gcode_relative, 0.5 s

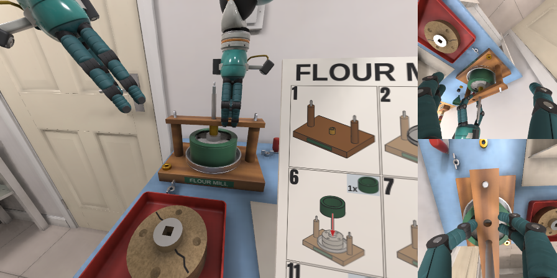R 521 -161 971, -1 1 -100, -92 39 1, 33, tips 0 -25 145, 12 25 146, -12 25 146. L 488 62 1037, 16 -40 -90, 93 37 0, 126, tips 0 82 141, 12 -81 142, -12 -81 142. Base. Head -14 24. Camera 197 -23 1067, 88 -23 -41, -25 -97 0

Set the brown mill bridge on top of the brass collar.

T1 G91 G1 X0.3 Y-1.1 Z2.1 A0.0 B0.0 C0.0 S41.9
T1 M100 (thumb) 0.0 -37.7 15.6
T1 M100 (index) 0.0 31.7 10.7
T1 M100 (middle) 0.0 33.2 11.3
